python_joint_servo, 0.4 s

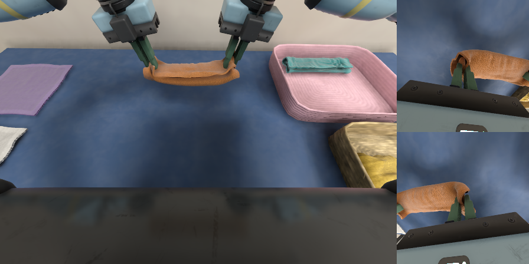R joints 135 27 -82 89 -76 93 63, 547 -84 153, 0 18 -98, 1 -98 -18, 9. L joints 136 33 -84 92 106 -93 62, 544 126 153, 0 -18 -98, 1 -98 18, 6. Torso joints 291. Base. Head 0 61. Camera 214 0 373, 48 0 -88, 0 -100 0
right.servo_j([2.352, 0.470, -1.434, 1.550, -1.330, 1.626, 1.107])
right.gripper.move(0.009)
left.servo_j([2.372, 0.578, -1.463, 1.603, 1.842, -1.625, 1.076])
left.gripper.move(0.006)
torso.move(0.291)
base.move(0.000, 0.000, 0.000)
head.move(0.001, 1.066)

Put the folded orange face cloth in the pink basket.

right.servo_j([2.352, 0.472, -1.433, 1.550, -1.330, 1.626, 1.104])
right.gripper.move(0.005)
left.servo_j([2.373, 0.576, -1.464, 1.602, 1.842, -1.626, 1.078])
left.gripper.move(0.005)
base.move(0.001, -0.070, 0.001)
